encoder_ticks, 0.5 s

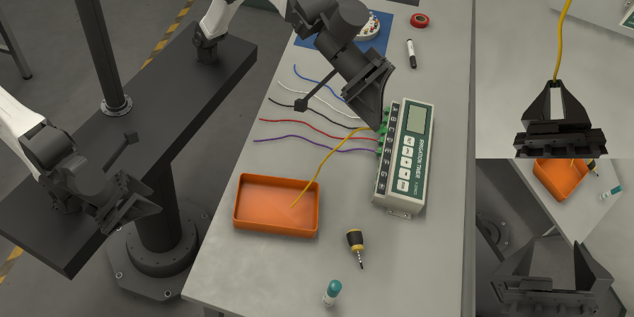R joints -7 -62 163 42 69 117, 258 -227 134, 60 28 -75, 75 -52 41, 75. L joints 25 29 61 20 98 40, 616 37 331, 90 -27 -34, 3 82 -57, 19. Camera 663 -585 966, -29 53 -80, 86 50 2
1964,1348,3900,2525,2835,3374,75,2330,2382,2744,2273,3160,2506,19

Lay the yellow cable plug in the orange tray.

1964,1348,3900,2525,2835,3374,75,2402,2384,2875,2221,3214,2561,9
